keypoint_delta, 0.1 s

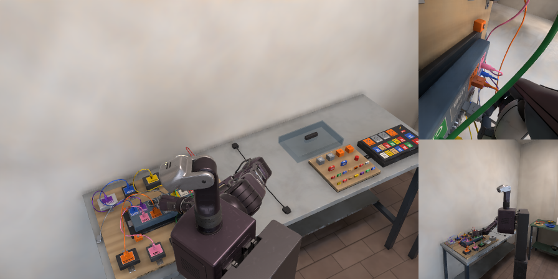R -254 1215 1041, -32 40 86, -95 -11 -30, 0, tips 14 30 91, 16 44 92, 6 38 52, -9 36 47, -18 35 43. Base. Camera 1311, -4 65 75, 100 6 0

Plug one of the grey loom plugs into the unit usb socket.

R500504499506500503497499500t502507497i502493496r500500500l500500500 B500500500
